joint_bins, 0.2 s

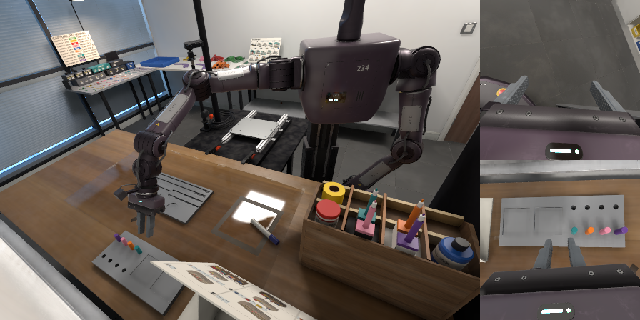R joints 102 83 -122 68 -41 7 -81, 514 -671 1004, 49 -13 -86, -32 -95 -3, 27. L joints 19 8 -124 50 -68 -44 125, 18 271 615, -20 66 -72, 71 60 36, 110. Torso joints 834. Base. Camera 906 -270 1576, -79 -13 -60, -9 99 -10

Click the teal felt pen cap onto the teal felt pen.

114 116 125 106 138 135 138 62 128 128 128 128 128 128 128 255 128 128 128 128
